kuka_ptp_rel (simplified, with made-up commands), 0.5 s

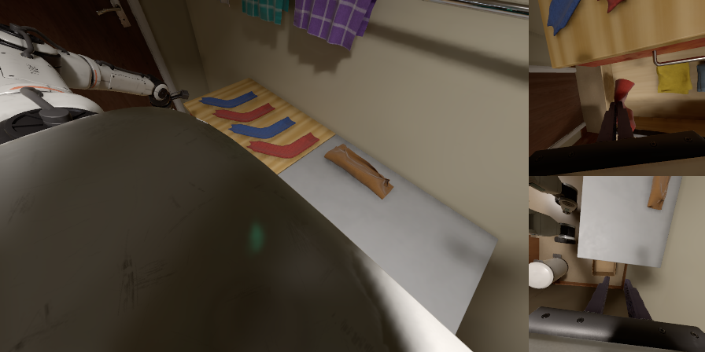R joints 107 59 -89 108 98 -98 -40, 452 -284 1028, 14 0 -99, 99 -1 14, 34. L joints 69 100 -110 71 86 -41 -19, 217 799 752, 5 36 -93, 1 -93 -36, 4. Torso joints 336. Base. Head 50 55. Camera 116 55 1294, 37 44 -82, 77 -64 0

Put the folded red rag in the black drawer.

R: PTP_REL {A1 -0.56, A2 0.30, A3 -0.21, A4 0.53, A5 -0.47, A6 0.61, A7 0.15}
L: PTP_REL {A1 0.05, A2 -0.38, A3 -0.96, A4 -0.37, A5 0.34, A6 0.85, A7 0.09}
L: GRIP(5.5)
SET_torso({t1 -49.9})
